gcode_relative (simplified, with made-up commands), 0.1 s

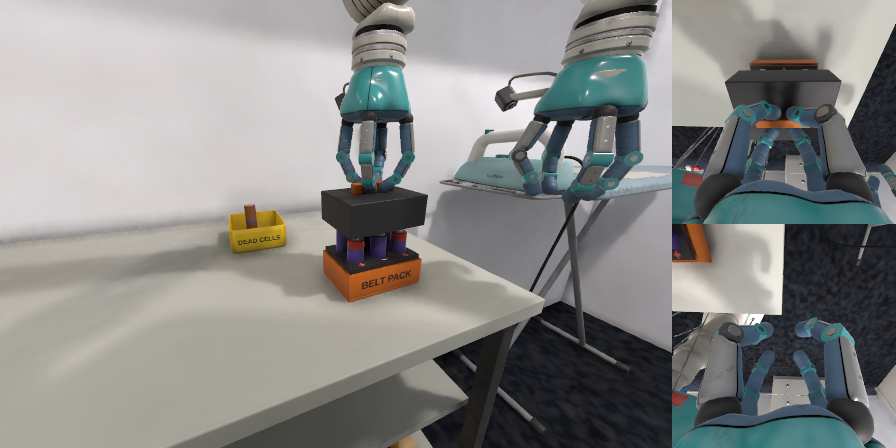R 472 -228 137, 1 1 -100, -26 -97 -1, 37, tips 0 -25 123, 25 0 123, 0 25 123, -25 0 123. L 486 -12 138, 0 -1 -100, 97 -26 0, 14, tips 0 13 121, 14 0 122, 0 -14 122, -14 0 122. Base. Head 5 18. Camera 172 8 183, 95 8 -31, 9 -100 0

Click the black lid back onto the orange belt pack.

T2 G91 G1 X0.0 Y-0.4 Z-2.7 A0.0 B0.0 C0.0 S0.1
